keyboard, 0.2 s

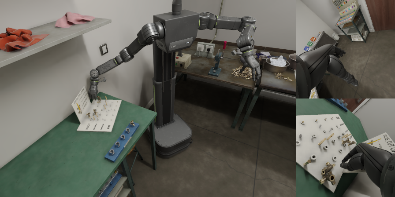R -479 813 1015, -17 98 0, 0 0 -100, 0, tips 13 33 105, 14 45 106, 6 37 62, -8 33 55, -18 33 50. L 577 564 862, 0 100 0, -44 0 90, 81, tips 13 10 103, 18 -89 104, 3 -90 105, -11 -90 102, -24 -88 86. Base. Camera 880, -4 64 77, 100 6 0

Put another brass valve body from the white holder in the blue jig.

R> d5 r11 w8 e4 l1 thumb 0 1 0
